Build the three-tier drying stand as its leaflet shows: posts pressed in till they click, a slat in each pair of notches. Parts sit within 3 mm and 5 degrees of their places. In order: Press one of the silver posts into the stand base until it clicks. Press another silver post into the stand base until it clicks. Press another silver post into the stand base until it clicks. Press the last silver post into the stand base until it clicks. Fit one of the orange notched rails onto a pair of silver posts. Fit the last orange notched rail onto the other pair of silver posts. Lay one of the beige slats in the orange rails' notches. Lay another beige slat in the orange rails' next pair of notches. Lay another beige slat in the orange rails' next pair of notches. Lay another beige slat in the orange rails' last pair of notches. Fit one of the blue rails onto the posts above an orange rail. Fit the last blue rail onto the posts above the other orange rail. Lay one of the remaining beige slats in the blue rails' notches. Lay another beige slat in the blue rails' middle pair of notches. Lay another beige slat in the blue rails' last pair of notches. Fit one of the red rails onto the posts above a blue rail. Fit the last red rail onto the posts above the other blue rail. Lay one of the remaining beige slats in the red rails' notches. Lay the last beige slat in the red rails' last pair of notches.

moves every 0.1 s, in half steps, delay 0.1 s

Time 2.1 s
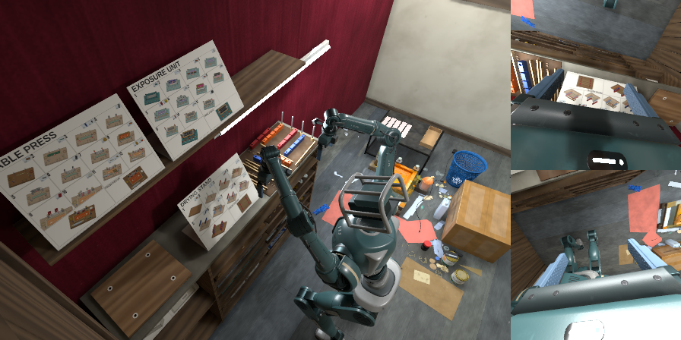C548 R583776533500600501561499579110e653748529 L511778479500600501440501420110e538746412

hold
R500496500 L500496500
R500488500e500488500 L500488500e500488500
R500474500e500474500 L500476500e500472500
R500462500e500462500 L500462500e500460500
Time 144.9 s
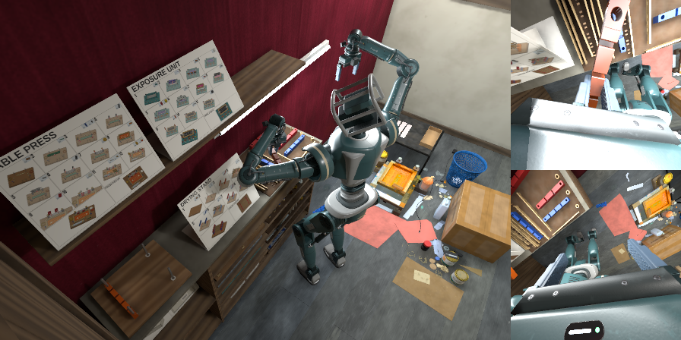C548 R622734635500600501586500551110e685706605 L520792548494600505593504536019e489764484

hold
hold
B499502500
B498505500
B497509500
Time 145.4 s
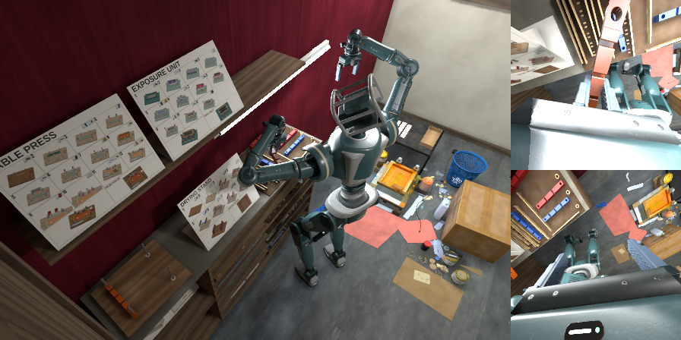C548 R622735635500600501586500551110e685706605 L520792547494600504593504536019e489764484

B495513500
B494516501
B492520501
B491523501
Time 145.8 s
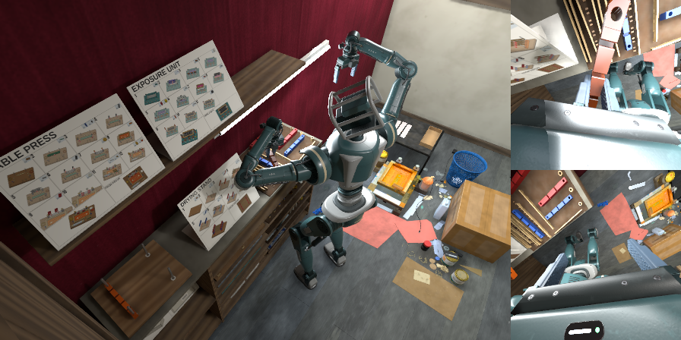C548 R618734630500600501586500552110e682706601 L516792542494600505593504536019e486764480

B490526500
B490529501
B488532501
B487534501
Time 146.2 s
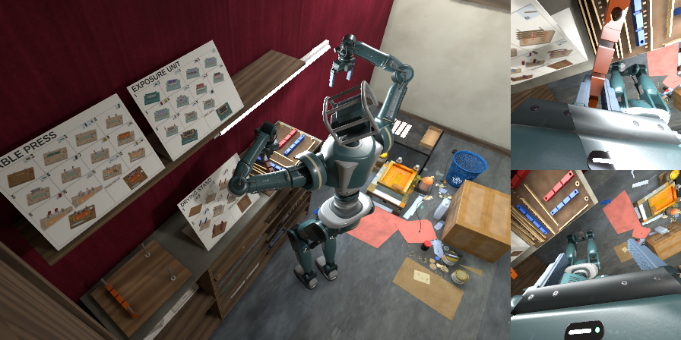C548 R610734620500600501586500552110e675706592 L509792533494600505593504536019e479764471

B487535501
B486537501
B485538501
B485539501
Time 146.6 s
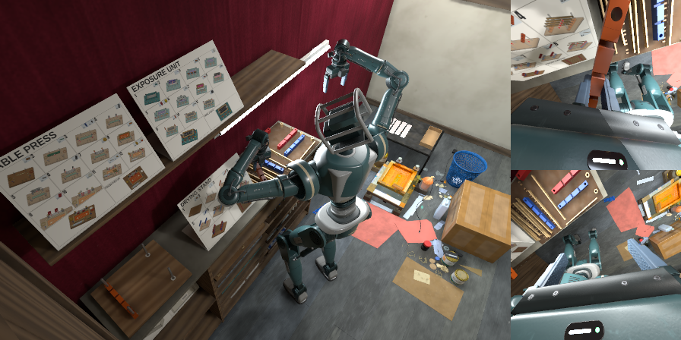C548 R600735607500600500585500552110e665706580 L499792519495600504593504536019e469764457

B485540501
B485540501
B485540501
B486539501
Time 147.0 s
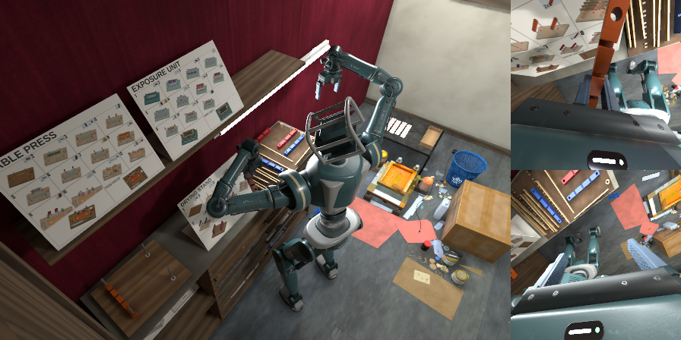C548 R588734593500600501585499552110e654706566 L487792505495600505593503537019e458764443

B486538501
B486537501
B486535501
B487533501
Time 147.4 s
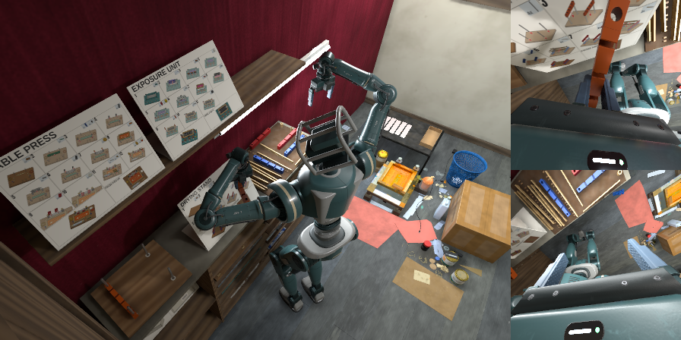C548 R577734579500600501585499553110e643706552 L477792491495600505593503537019e448764429

B488531501
B490529501
B491526501
B492522501
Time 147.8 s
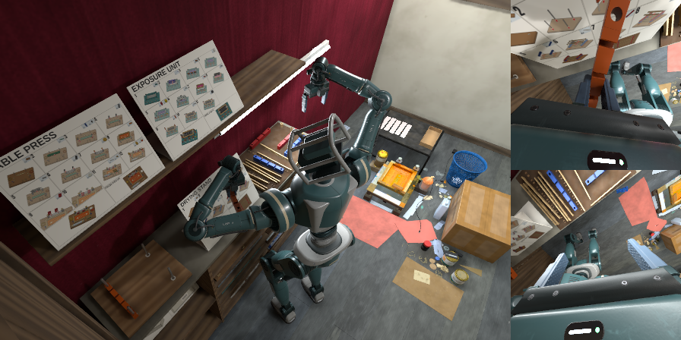C548 R569734568500600501585499553110e634706541 L469792479495600505593503537019e439764417

B492519501
B494516500
B495512500
B497508500
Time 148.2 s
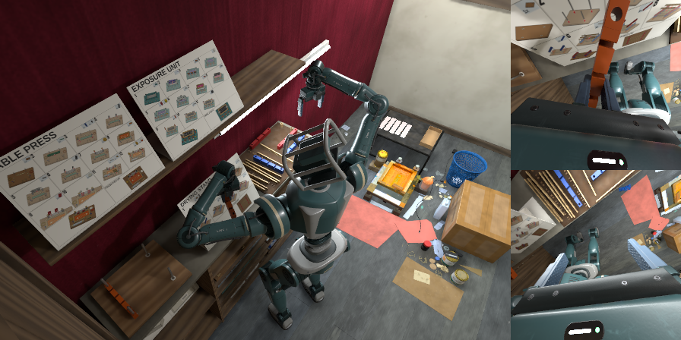C548 R564734561500600501585499553110e628706534 L464792473494600505593503537019e434764409

B498505500
hold
hold
hold
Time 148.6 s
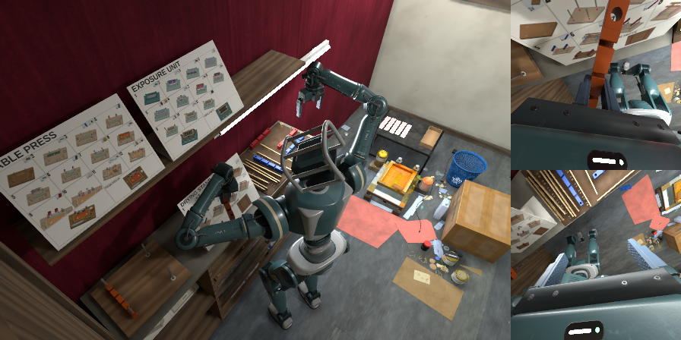C548 R563734560500600501585499553110e627706532 L463792471494600505593503537019e432764407

L492500489500498500500
L480500473500496500500
L463500450500492498500
L449498433500488498500
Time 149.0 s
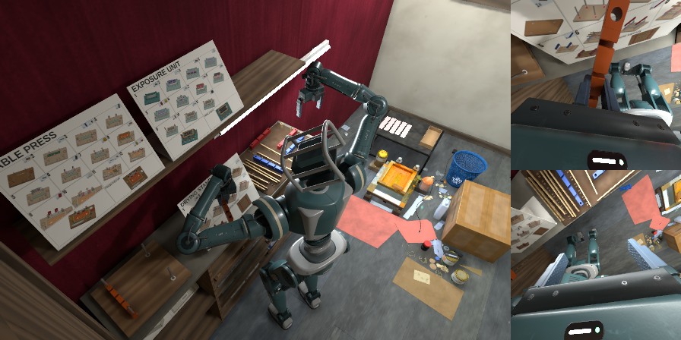C548 R563734560500600501585500553110e627706532 L460792468495600504592503539019e434764403

L436498417500486498500
L427500405498484498500
L422500400498482498500
L420500398500482498500e586490413
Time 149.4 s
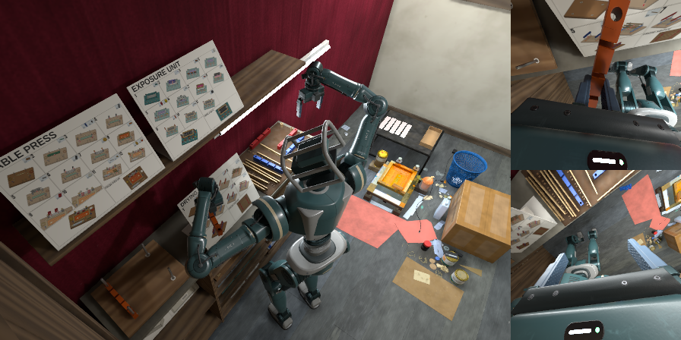C548 R563734560500600501585500553110e627706532 L446792449496600503587502549019e446765381

L416502401499480496500e585464427
L409502408497480496500e571438450
L397500427498480498500e537438482
L387504450498480500500e499464506
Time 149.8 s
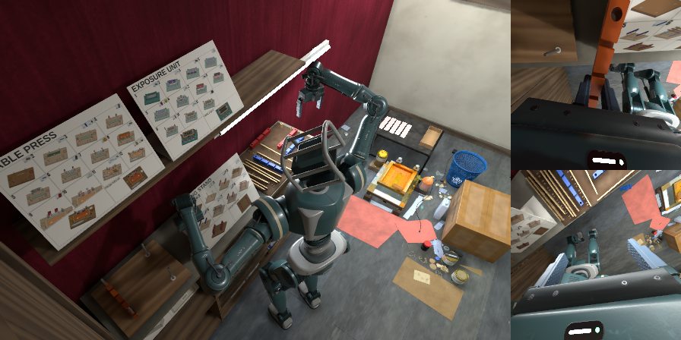C548 R563734560500600501585500553110e627706532 L428792429499600502579500561019e463759365

L383524477500480500500e463494528
L385550499500482498500
L398574511498484498500
L413588512498484500500
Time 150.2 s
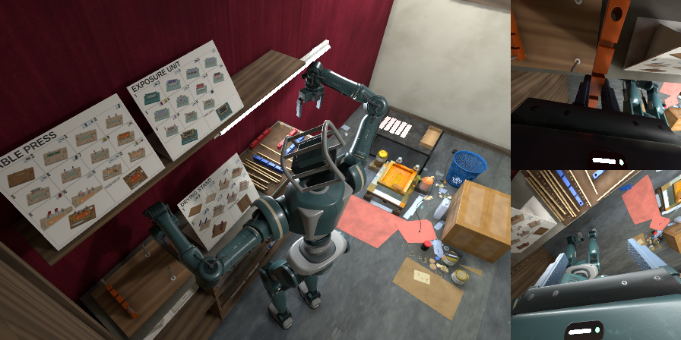C548 R563734560500600501585500553110e627706532 L404799424500600501570499571019e458755370

L431584512498486500500
L449570509500490500500
L467550509
L479536506500498502500
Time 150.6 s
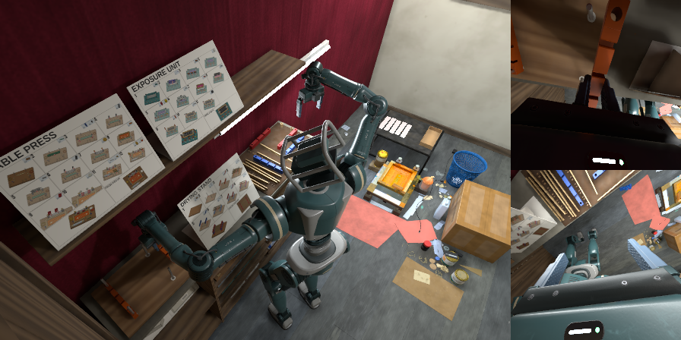C548 R563734560500600501585500553110e627706532 L391814425500600500564499577019e449759377

L491518506
hold
L500500502
hold
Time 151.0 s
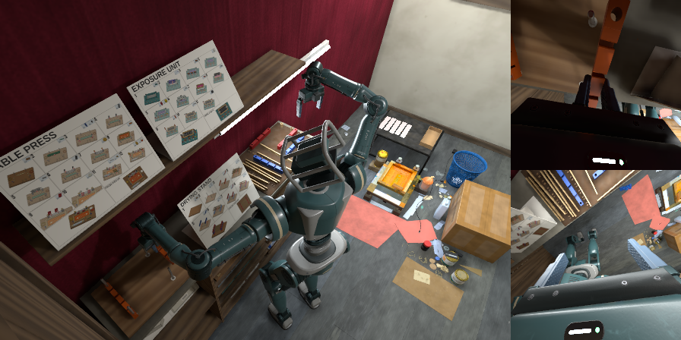C548 R563734560500600501585499553110e627706532 L389818426499600500564500577019e448760379

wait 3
L490502490
L481506477
L478510474
L481510479498500502500
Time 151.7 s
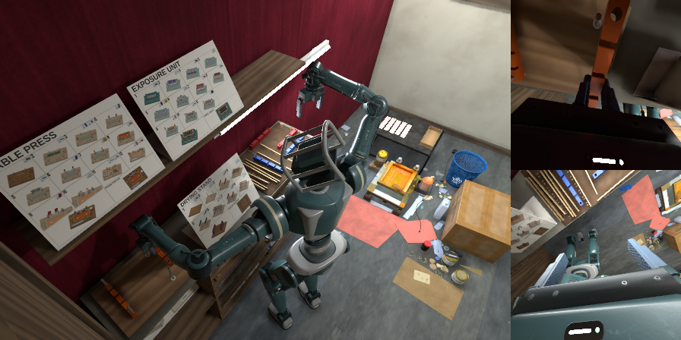C548 R563734560500600501585499553110e627706532 L386819423500600500564500577019e448760379

L489514488
L494518493
L498526498
L500534500
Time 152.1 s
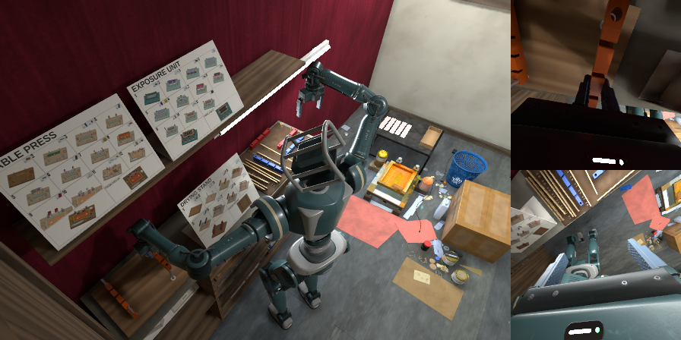C548 R563734560500600501585500553110e627706532 L384822420499600500564501577019e447760380

L500548502
L500558502
L500562500
L498562500
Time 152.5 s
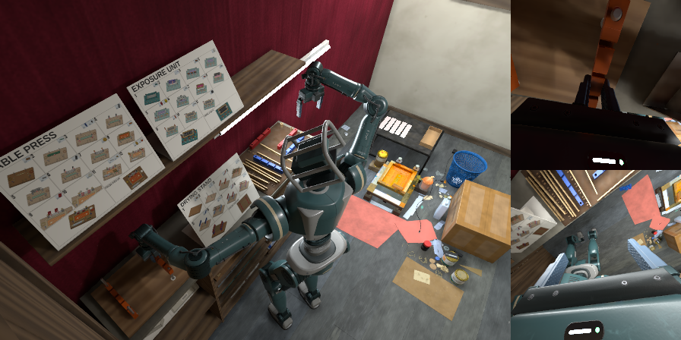C548 R563734560500600501585500553110e627706532 L384833420499600500564501577019e446761381

L498560500
L498554502
L500540502
L500526502
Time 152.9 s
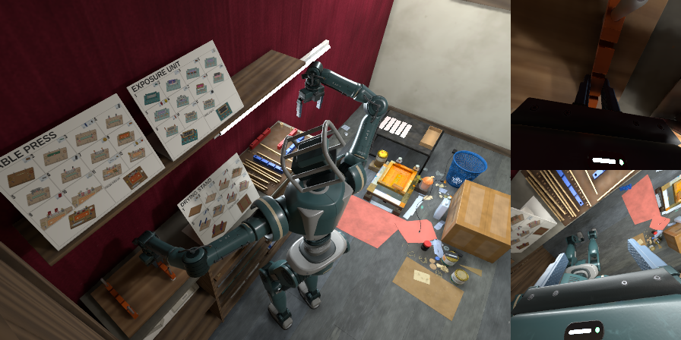C548 R563734560500600501585500553110e627706532 L384845420499600500564501577019e444763383

L498512500
hold
L498502500
hold
L498502500500500500514
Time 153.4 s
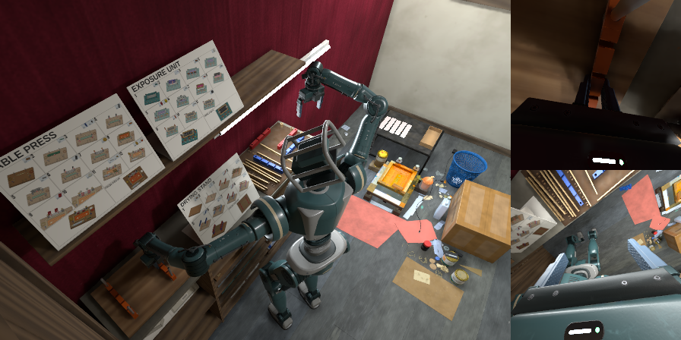C548 R563734560500600501585500553110e627706532 L384847420499600500564501577019e444763384

L500502502
hold
hold
hold
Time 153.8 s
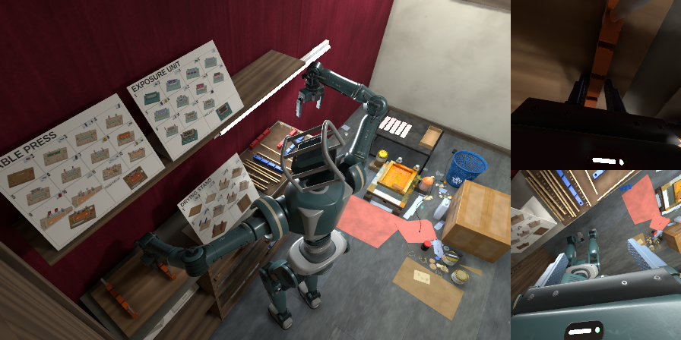C548 R563734560500600501585499553110e627706532 L384847420499600500564501577033e444763384

L500498500
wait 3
L500484500
L502466500
L506442501
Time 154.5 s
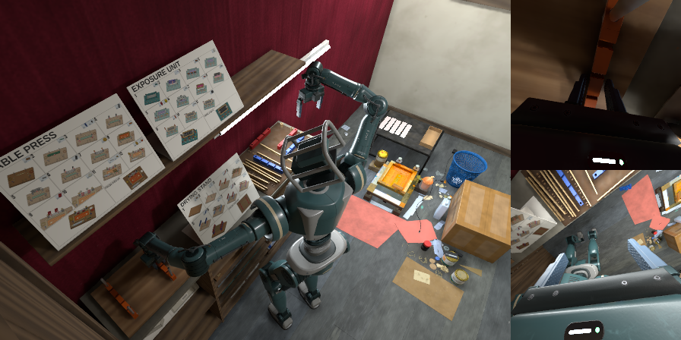C548 R563734560500600501585499553110e627706532 L384846420499600500564501577033e444763384

L514428507500500500495e518490478
L537422521
L560424534500500498495
L580422543
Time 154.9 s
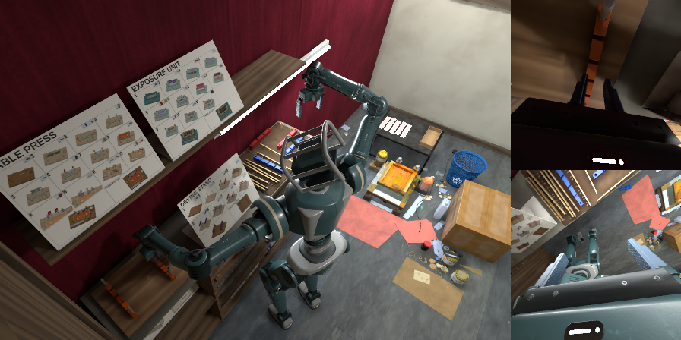C548 R563734560500600501585499553110e627706532 L388832423498600500564501577028e448760379

L590422549
L592422550500498500500
L593424556e510498490
L592438569e491514506
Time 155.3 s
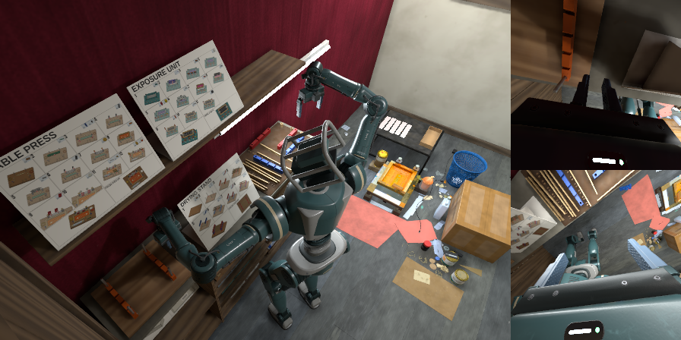C548 R563734560500600501585499553110e627706532 L406815433498600500563501577024e453756374

L593454583e471522526
L591474593
L588484600
L585494605500498498500
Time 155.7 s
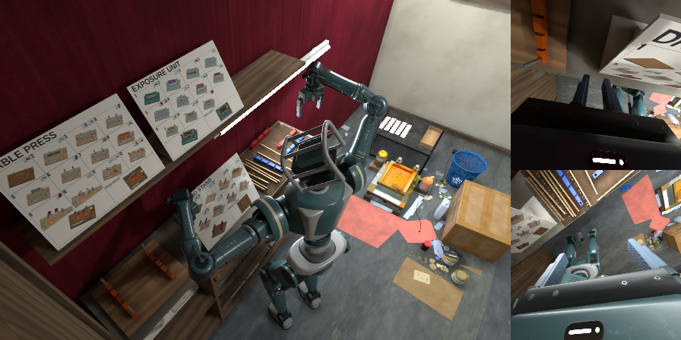C548 R563734560500600501585499553110e627706532 L425805449498600500563501578024e448760378

L583498605
L583500605
L581500606
L583500605502500498500e464534640
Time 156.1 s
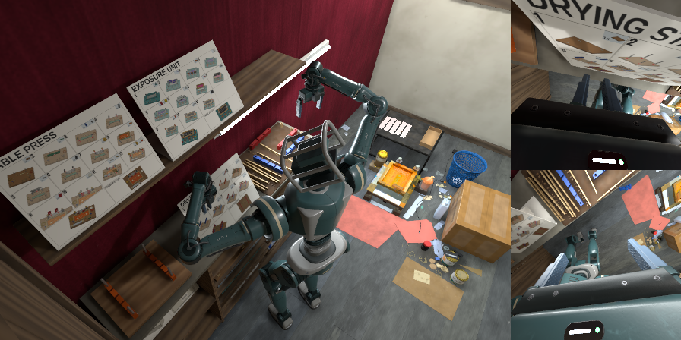C548 R563734560500600501585499553110e627706532 L443804471499600500562501578024e435770400

L581500606e477502634
L583498605e488472631
L583498605e500452627
Re502496502 L583500603e514454626
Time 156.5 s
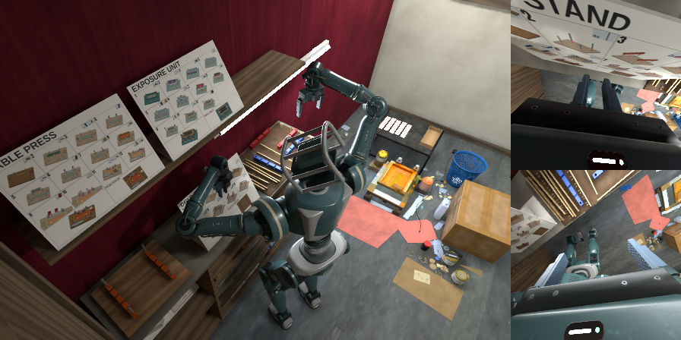C548 R563734560500600501585499553110e626706531 L460804494500600500562500578024e429772430

L580502602500498500500e526474627
L570502592e534488614
L561502577e532484587
L542500555e526474556
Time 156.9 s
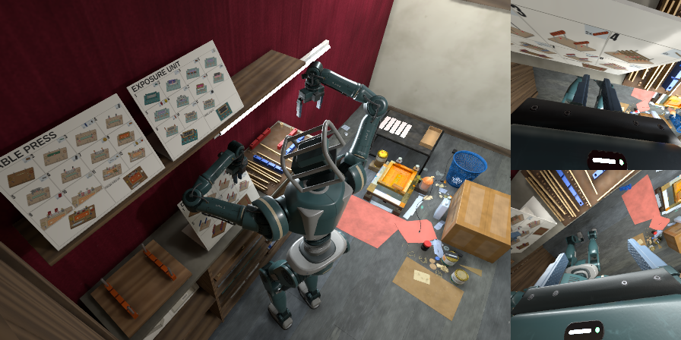C548 R563734560500600501585499553110e627706532 L477804515499600499562501579024e434765456

L526500536
L512500518
L503500505502500498500
L500500500
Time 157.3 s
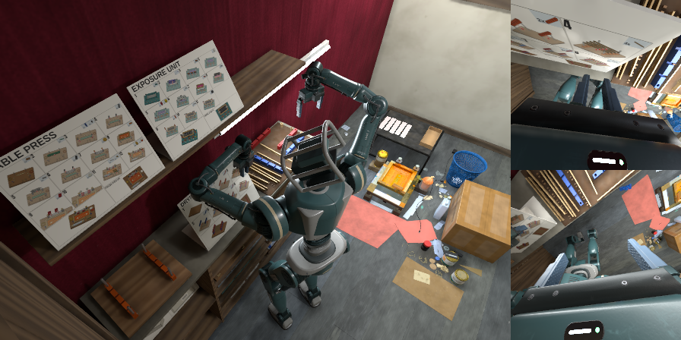C548 R563734560500600501585499553110e627706532 L483804523499600499561501579024e439762465

hold
hold
B502496500
B505489500
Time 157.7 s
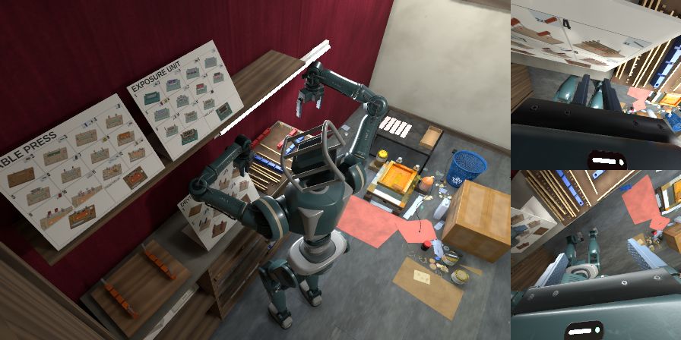C548 R563734560500600501585499553110e627706532 L483804523500600500561500579024e438762465

B508481499
B511474499
B513470499
B515467499
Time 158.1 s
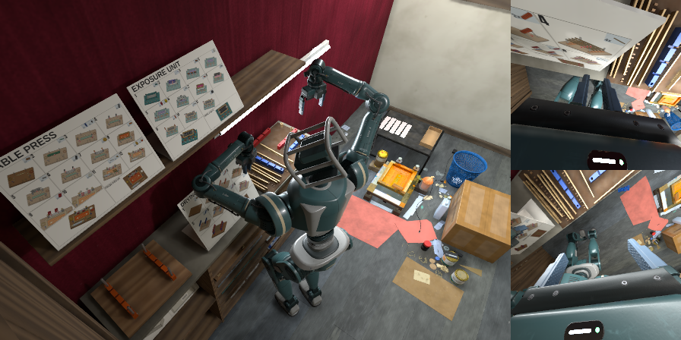C548 R567734566500600501585499553110e631706538 L487804530500600500562500579024e443762471

B515467499
B514468499
B512472499
B510478499
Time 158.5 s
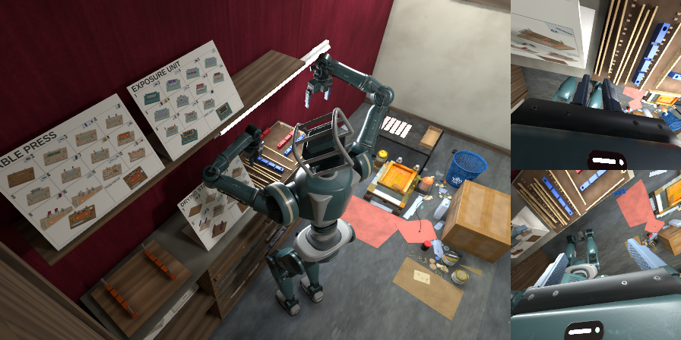C548 R576735579500600501585500553110e640706550 L496804543500600500562500579024e451762484

B507485500
B503493500
hold
hold
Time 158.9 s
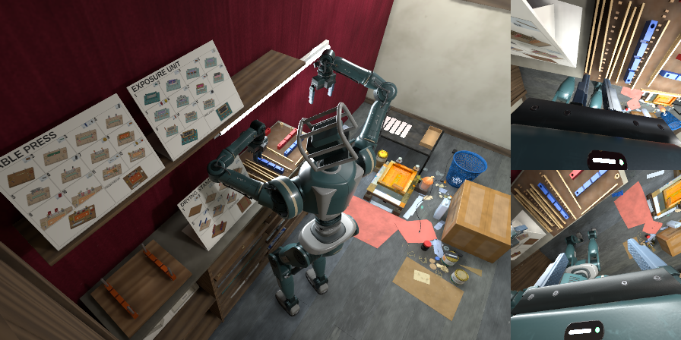C548 R581735586500600500585500552110e644706557 L501804550500600500562500579024e456762491

hold
hold
hold
hold
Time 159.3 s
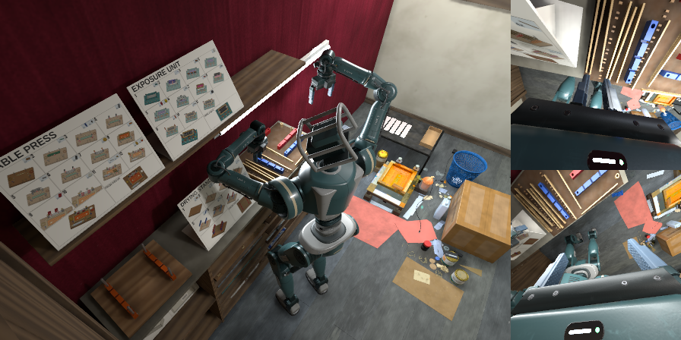C548 R580734585500600501585500552110e644706556 L500804549500600500562500578024e455762491

L509500514
L519502533
L533504558
L545510578
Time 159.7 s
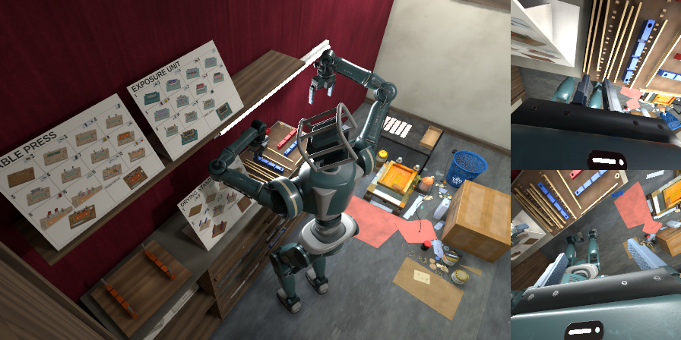C548 R580734585500600501585499552110e644706556 L502804552500600500562500579024e457762494

L555528597
L561548604
L558572598
L551586587502498500500
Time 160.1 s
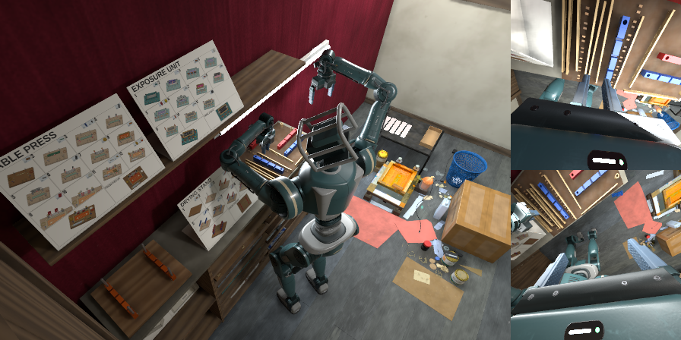C548 R580734585500600501585499552110e644706556 L513810571500600499562500579024e470763511

L543588575
L534578562
L523556542
L514538526
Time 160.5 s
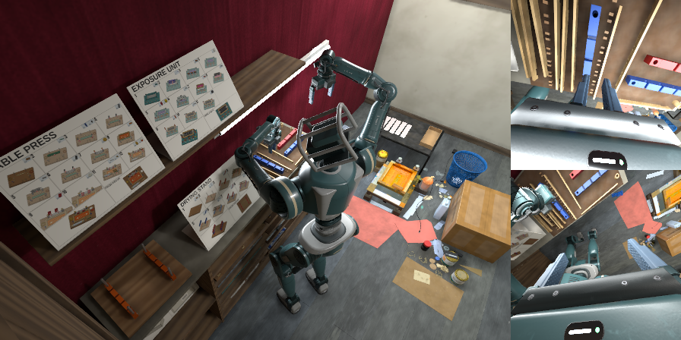C548 R580734585500600501585499552110e644706556 L522827587500600499561500579024e486771522

L506518511
hold
hold
hold
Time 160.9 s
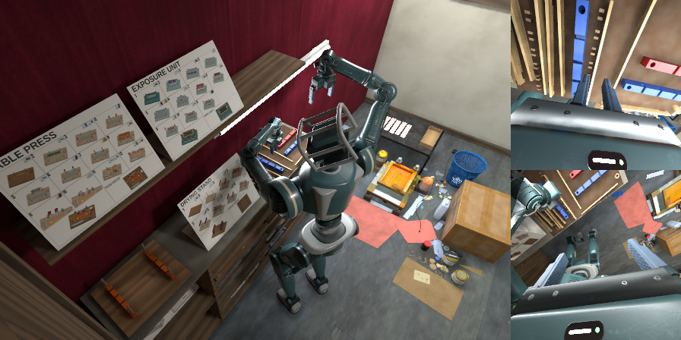C548 R580734585500600501585499552110e644706556 L524832590500600500561500579024e490774524

hold
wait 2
L500516500
L500534500
L500554500
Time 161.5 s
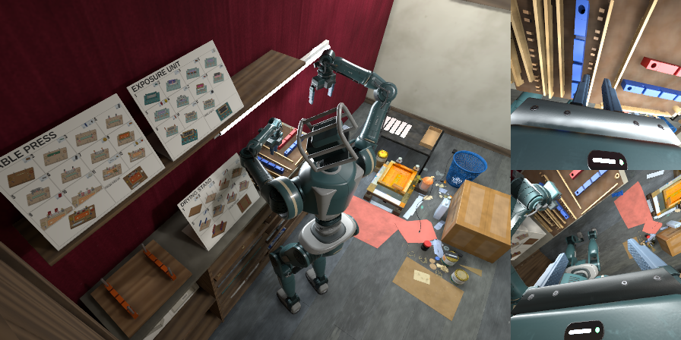C548 R580734585500600501585499552110e644706556 L524834590500600500561500579024e490774524

L500566502
L500566500
L500554500500500502500
L500536500
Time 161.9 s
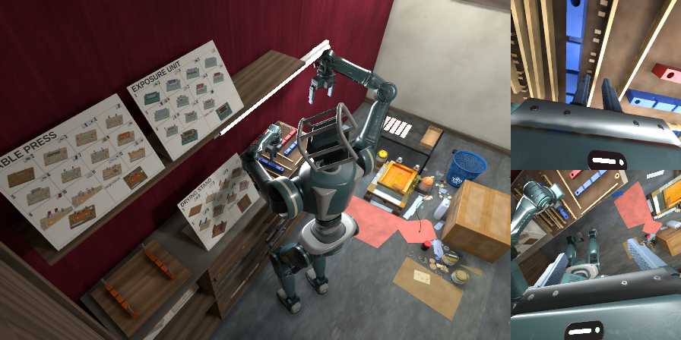C548 R580734585500600501585500552110e644706556 L524847590500600500561500579024e491781524

L502524500
hold
hold
L498500500
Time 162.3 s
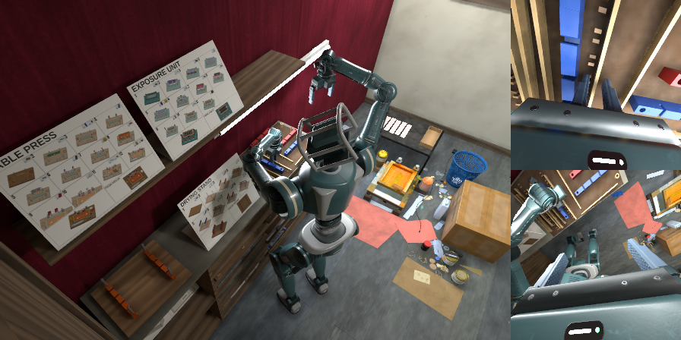C548 R580734585500600501585499552110e644706556 L524851590499600500561500579024e493783524

L498500500500500500476
hold
hold
hold
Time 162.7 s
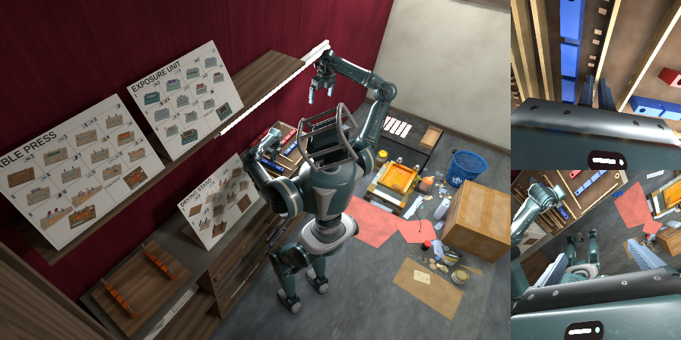C548 R580734585500600501585499552110e644706556 L524851590499600500561500579006e493783524

hold
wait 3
L500484500
L500466498
L496450489500502500500
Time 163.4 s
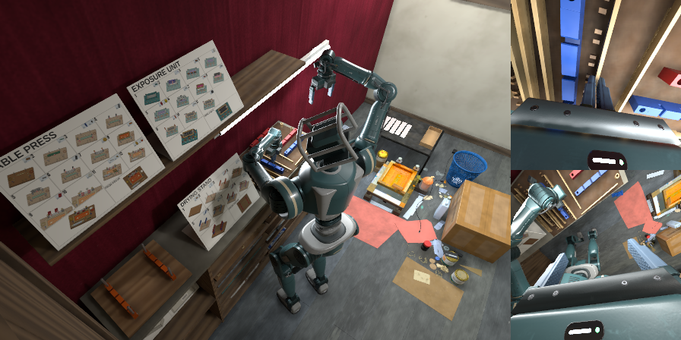C548 R580734585500600501585499552110e644706556 L524850590499600500561500579004e492783524

L489444476500506500500
L481446457500522500500
L474454438498538498500
L464460418498550498500
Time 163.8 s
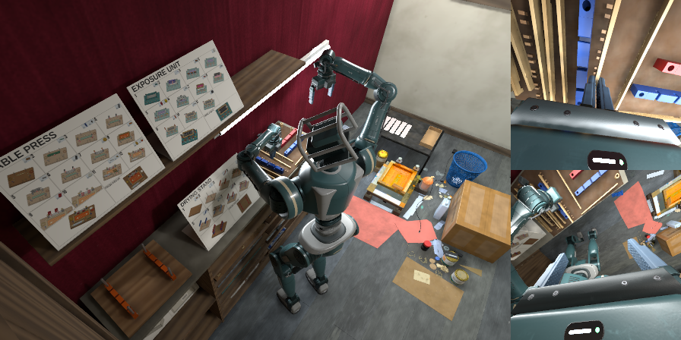C548 R580734585500600501585500552110e644706556 L522839585499600501567500574004e485777521

L457462403498556500500
L455460393500558500500
L454460391498560500500
L455460393498560500500
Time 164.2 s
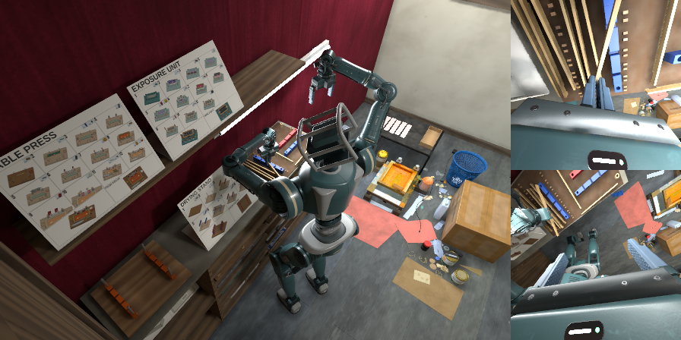C548 R580734585500600501585500552110e644706556 L514831566500600501590500544004e467773507

L455462393498558498500
L452462392498558498500
L450464392498558500500
L444470389496556501500
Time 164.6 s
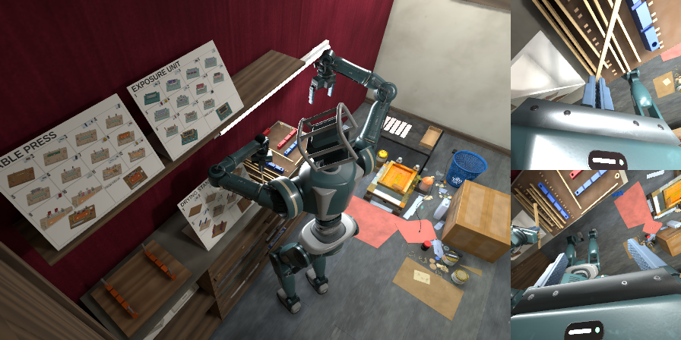C548 R580734585500600500585500552110e644706556 L504822544500600501600500503004e454769488

L435476387496554501500
L427486387498554500500
L423492390498554498500
L428498401498548498500
